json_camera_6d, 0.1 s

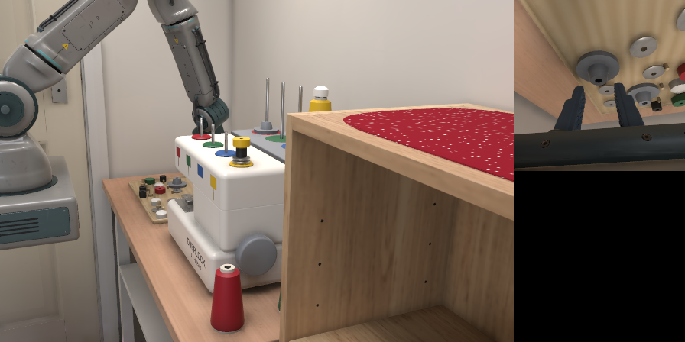R -139 14 1419, -13 68 73, -98 5 -22, 34. Camera 1160, 2 -96 -27
{"arm": {"position": [-0.139, 0.014, 1.419], "rotation": [0.181, 0.735, -0.653, -0.975, 0.049, -0.215], "gripper": 0.034}}

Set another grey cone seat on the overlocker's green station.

{"arm": {"position": [-0.139, 0.026, 1.420], "rotation": [0.181, 0.735, -0.653, -0.975, 0.049, -0.215], "gripper": 0.034}}
